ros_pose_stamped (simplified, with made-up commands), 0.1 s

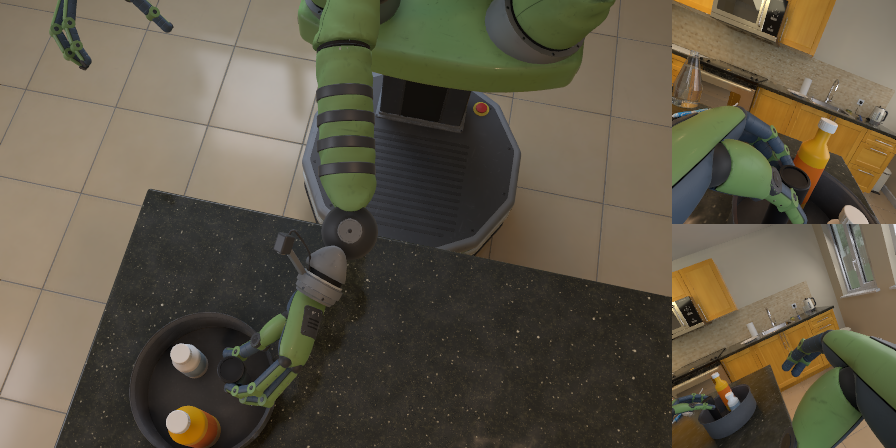R 378 -451 232, 63 61 -49, 77 -58 27, 118, tips 15 -28 141, 23 110 144, 6 110 144. L 790 -184 109, 48 -69 -54, -87 -42 -24, 38, tips 14 -14 147, 23 -68 144, 6 -66 144. Camera 900 -5 1033, -35 -9 -93, -22 98 -1
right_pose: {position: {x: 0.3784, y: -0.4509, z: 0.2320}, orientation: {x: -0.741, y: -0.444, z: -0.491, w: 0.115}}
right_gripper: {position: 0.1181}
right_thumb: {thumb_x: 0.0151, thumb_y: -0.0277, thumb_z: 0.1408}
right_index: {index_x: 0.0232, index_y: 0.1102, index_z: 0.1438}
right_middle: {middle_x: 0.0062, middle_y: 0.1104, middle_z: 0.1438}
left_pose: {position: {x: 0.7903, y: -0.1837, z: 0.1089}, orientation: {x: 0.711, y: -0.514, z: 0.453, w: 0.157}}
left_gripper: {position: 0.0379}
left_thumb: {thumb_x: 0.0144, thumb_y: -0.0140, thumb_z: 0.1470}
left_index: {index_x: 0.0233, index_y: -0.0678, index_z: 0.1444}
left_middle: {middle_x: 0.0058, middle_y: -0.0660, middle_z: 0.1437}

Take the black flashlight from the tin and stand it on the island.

right_pose: {position: {x: 0.3784, y: -0.4510, z: 0.2319}, orientation: {x: -0.741, y: -0.444, z: -0.491, w: 0.114}}
left_pose: {position: {x: 0.7902, y: -0.1837, z: 0.1088}, orientation: {x: 0.712, y: -0.514, z: 0.453, w: 0.157}}
left_gripper: {position: 0.0229}
left_thumb: {thumb_x: 0.0150, thumb_y: -0.0241, thumb_z: 0.1480}
left_index: {index_x: 0.0222, index_y: -0.0575, index_z: 0.1416}
left_middle: {middle_x: 0.0058, middle_y: -0.0617, middle_z: 0.1421}
